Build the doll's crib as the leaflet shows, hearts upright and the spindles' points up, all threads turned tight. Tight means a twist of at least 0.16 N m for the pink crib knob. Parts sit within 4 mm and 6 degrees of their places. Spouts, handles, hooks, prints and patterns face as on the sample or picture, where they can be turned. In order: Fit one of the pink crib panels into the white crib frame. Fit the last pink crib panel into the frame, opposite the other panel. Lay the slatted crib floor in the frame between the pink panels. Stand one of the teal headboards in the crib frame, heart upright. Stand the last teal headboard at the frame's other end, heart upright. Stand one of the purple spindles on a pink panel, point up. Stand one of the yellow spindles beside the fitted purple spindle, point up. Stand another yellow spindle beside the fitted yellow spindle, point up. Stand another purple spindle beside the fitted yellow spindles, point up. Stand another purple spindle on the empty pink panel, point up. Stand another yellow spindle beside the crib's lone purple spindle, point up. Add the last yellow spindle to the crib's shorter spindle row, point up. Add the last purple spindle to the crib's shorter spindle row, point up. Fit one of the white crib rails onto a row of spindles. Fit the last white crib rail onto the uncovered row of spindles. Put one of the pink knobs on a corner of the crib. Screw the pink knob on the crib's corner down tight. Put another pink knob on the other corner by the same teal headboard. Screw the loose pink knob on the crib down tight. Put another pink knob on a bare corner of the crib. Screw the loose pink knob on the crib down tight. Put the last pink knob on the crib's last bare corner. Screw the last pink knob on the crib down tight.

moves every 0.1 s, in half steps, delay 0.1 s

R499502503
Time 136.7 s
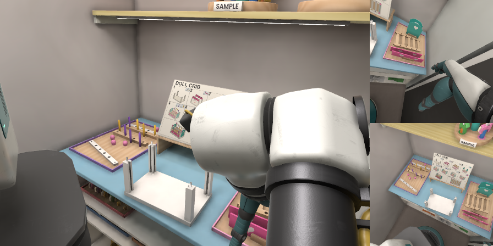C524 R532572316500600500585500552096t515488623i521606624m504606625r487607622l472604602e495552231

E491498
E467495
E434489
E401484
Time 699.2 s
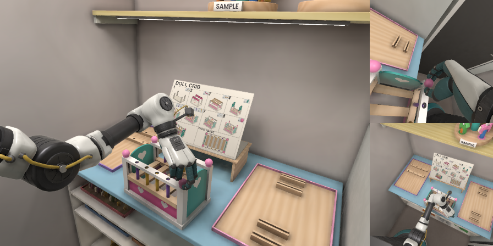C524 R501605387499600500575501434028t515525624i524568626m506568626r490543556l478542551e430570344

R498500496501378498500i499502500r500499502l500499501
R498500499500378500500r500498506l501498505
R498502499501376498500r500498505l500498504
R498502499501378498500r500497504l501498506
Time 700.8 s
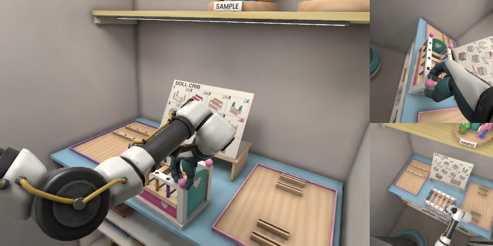C524 R502605387500600500436500577030t515524624i523570625m506569625r490540566l479539560e459560320

hold
hold
Rt500501500
Rt500505500i500497500m500496500
R499500502500502500500
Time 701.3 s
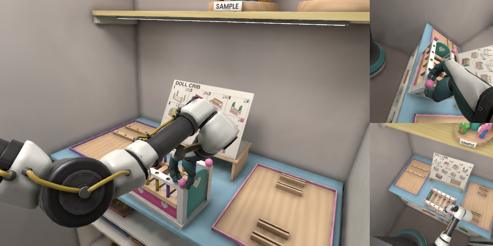C524 R501605387500600500435500576030t515525624i523570625m506569625r490540566l479539560e459559321

R497500501500504500500t500504500i500497500m500496500
R497500501500508500500t500499500i500497500m500496500
R497500501500512500500i500497501m500496501
R498502499500520500500i500497500m500495500
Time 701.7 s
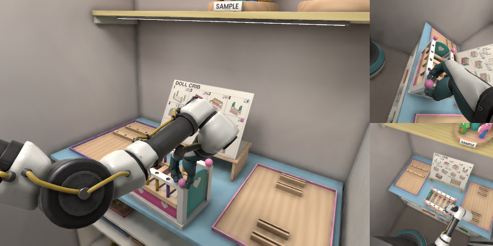C524 R501605387500600500437500578024t515526625i523566625m506564625r490540566l479539560e458560320

R498502499498550499500i500496500m500501500
R499502497498582499500i500494500
R497502498500602500500i500498500
R498500499503606499500t500506499i500499499m500495499r500500499l500500499
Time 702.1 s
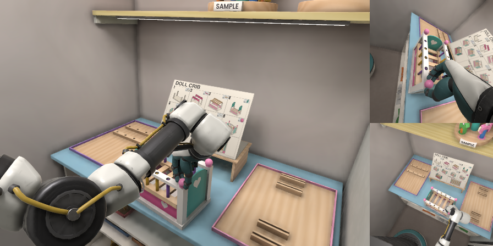C524 R502605387500600499471501596023t515526624i524562626m506565626r490540566l479539560e455566307

R498502499501608498500t501510498i499497498m500492498r500500497l500500498
R497502501500608500500t501514497i499494498m500490497l501500497
R497502501500610500500t501511497r500500497
R497502501500614500500r500500497l501501497
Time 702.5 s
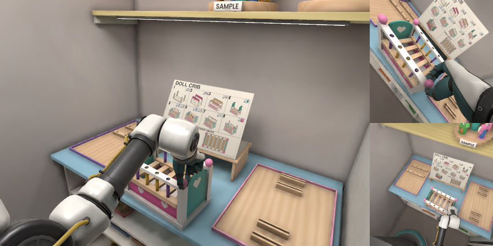C524 R502605387500600500541500591019t515530624i524563625m507564626r490540564l479539557e444575303

R498502499498616499500r500500497
R498502499498618499500r500500497l500500498
R497502501498622499500t500510497r500500497l500500498
R497502501498624499500
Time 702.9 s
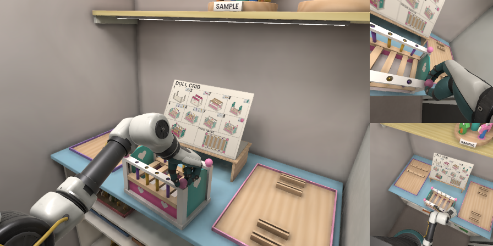C524 R502605387500600501593500536019t516530624i524563625m507563626r490540560l479540555e431581319

R497500501497622501500m499492497r500501498l500501498
R496500499497620501500
R496500499498622499500
R496500499498622499500r499501498l500501498
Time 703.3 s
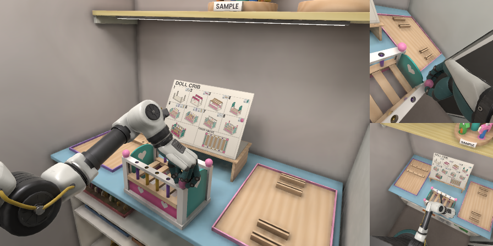C524 R502605387500600500590501456018t516530624i524563625m506563626r491540558l479541553e429573340

R496500499500612500500
R496500499500572500500
R496500499500530500500t499510497r500502499
hold
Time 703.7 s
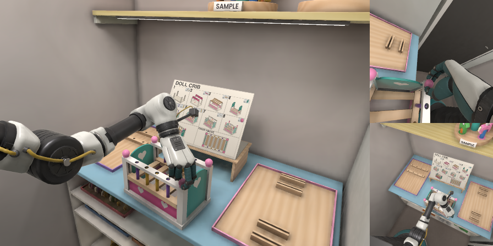C524 R502605387501600500547500412018t516529624i524563625m506563626r490541556l478541551e434562351

hold
Rm500493497
R497500501500496500500t499505499i499498499m500497499
R497500501500492500500t500499500i500501500m500501500
R496500499502488501500t500498500i500503500m500502500
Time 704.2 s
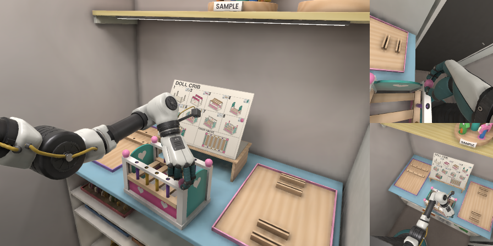C524 R502605387501600499547499412019t516529624i524563625m506563626r490543556l478541551e434562351

R496502499502478501500t500496500i500504500m500504500
R498502499502442501500t500496500
R498502499500406500500t500498500i500502500
R498502496500384500500
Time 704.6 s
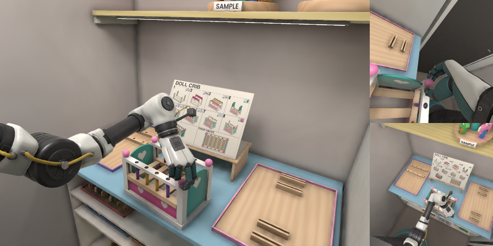C524 R501605387499600500568501427027t516525624i524567625m506567626r490543556l478541551e430570344

R497500498501378498500i500502500m500502499r500498504l500500503
R498500499501376498500t499500500r500499504l500499503
R500500500501378498500r500498507l501498506
R500500500500378500500t499499501l500499504
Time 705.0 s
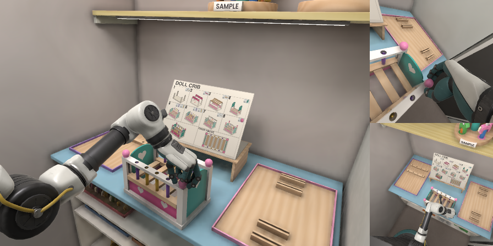C524 R501605387500600500600500500029t516525624i524569625m506569625r490541559l478541553e429580324

R497500501500378500500r500500504l500500503
R497500501500380500500r500500502l500500502
R497502501502384501500r500500502
R498502499502388501500r500500502
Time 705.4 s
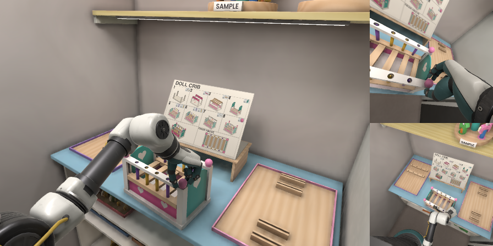C524 R501605387501600499569501572030t515524625i524569625m506569625r490541564l478540558e441577305

R500502500502392501500r500500502l500500501
R500500500502392501500
R499498502501394503500
R500500500501394503500l501500501
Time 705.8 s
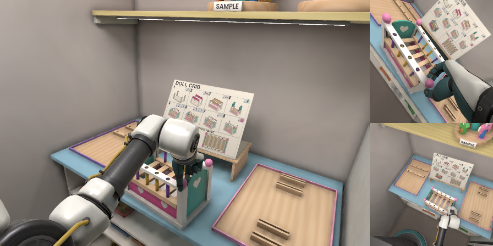C524 R501605387501600499503501600030t515524625i524569625m506569625r490541566l478540559e453568303

R500500500501392503500
R499500502501400503500l501499501
R496498502502432501500
hold
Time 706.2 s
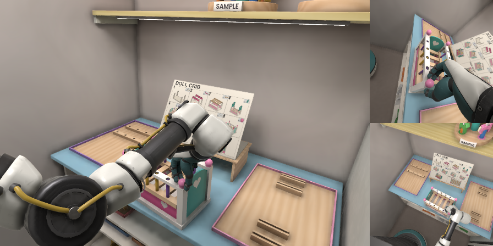C524 R502606387500600500439500579030t515524625i524569625m506569625r490541566l479539560e458560320

hold
R498500499
Rt500503500i500499500m500499500
Rt500507500i500495500m500495500
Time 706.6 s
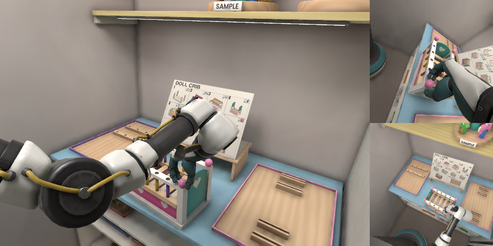C524 R501605387500600500434500575030t515524625i524569625m506569625r490541566l479539560e459559321

R497500501500502500500
R498500499500504500500t500501499i500495500m500495500
R497502501500506500500i500495500m500495500
R497502501500510500500i500495500m500498500
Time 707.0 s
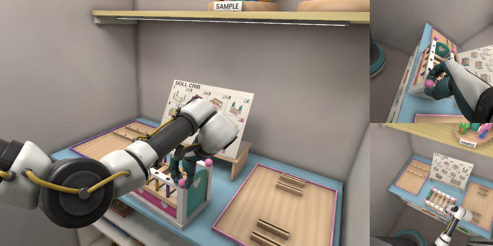C524 R501605387500600500436500577023t515527625i524564626m506565625r490541566l479539560e458560320

R497502501500514500500t500502500i499499500
R499502497498536499500t501509498i499499499m500499499r500500499l500500499
R499504497498566499500t501514497i499497498m500495498r500500497l500500497
R498504499500590500500t501514497i499494498l501500497
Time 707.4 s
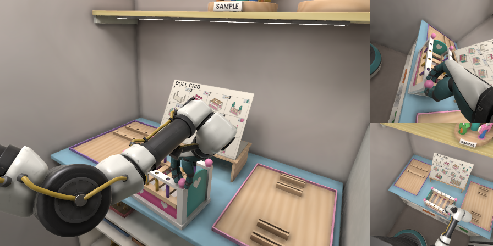C524 R501605387500600499450501586021t515528624i524563626m506564625r490541566l479539559e457563313

R498502499502598501500t501513497i499493498m499493497r500500497
R497502501500600500500i499492498m499492497r500500497l501501497
R497502501501600498500
R497502501501600498500r500500497
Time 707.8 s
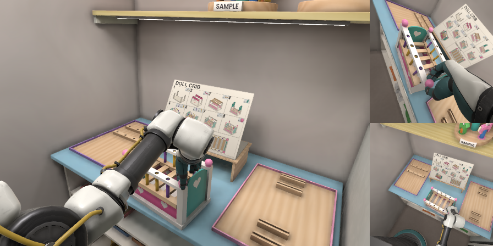C524 R501605387500600499512501599019t515529624i524563625m506564625r490540562l480539556e450571301

R498502499500600500500i498493498r500500497l500500498
R498502499500602500500
R498502499498600499500r500501497l500500498
R498502499498578499500
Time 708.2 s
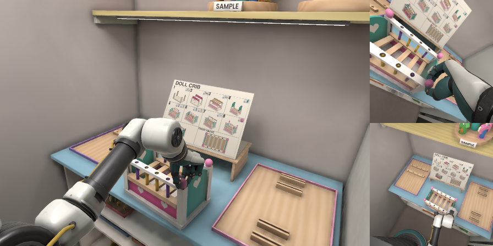C524 R501605387500600501571500570019t515530624i524563625m506564625r491540559l479540553e437579309

R498502499498540499500
R498502499498512499500r499501498l500501499
hold
hold
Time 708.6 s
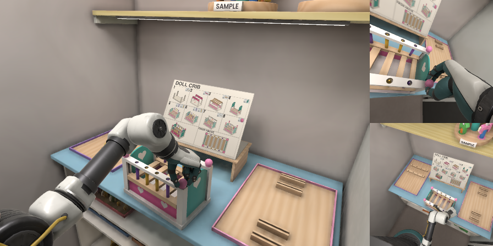C524 R501605387500600500587500549019t514530624i524563625m506564625r490542557l479540552e434580313

R498502499500536500500t504515495i499491497m500491496r500501499l500501499
R498502499500568500500t505524491i498487495m500487494r500501500l500501500
R498500499498560499500t504526490i498486495m500486494
R498500499498528499500t505526490i497485495m499485494
